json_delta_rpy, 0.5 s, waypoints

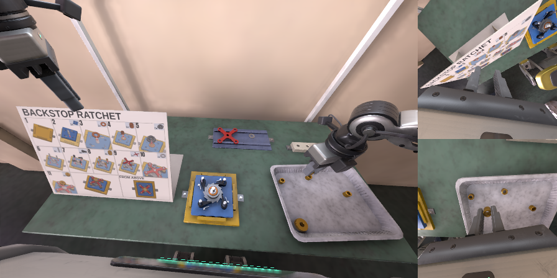R 339 -297 108, 0 -1 -100, 27 -96 1, 17. L 345 304 331, 0 0 -100, -73 -68 0, 30. Base. Head 4 50. Camera 117 5 500, 64 4 -77, 7 -100 0

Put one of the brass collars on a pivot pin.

{"right": {"position": {"x": -71.3, "y": 189.3, "z": 0.3}, "rotation": {"roll": 0.3, "pitch": 0.2, "yaw": 0.0}, "grip": 0.00}, "left": {"position": {"x": 0.2, "y": -0.2, "z": 0.4}}, "head": {"pan": -0.2, "tilt": 0.0}}
